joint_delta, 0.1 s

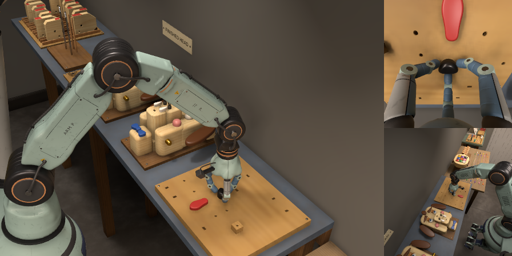R joints 13 26 98 2 48 -82, 487 -111 16, 0 0 -100, 38 93 0, 32, tips 0 -27 146, 24 13 146, -15 9 146. Torso joints 275. Base. Camera -16 -933 957, 35 73 -59, 91 -42 2

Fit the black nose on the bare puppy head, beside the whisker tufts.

R500501500500499500498t500500500i500501500m504497500
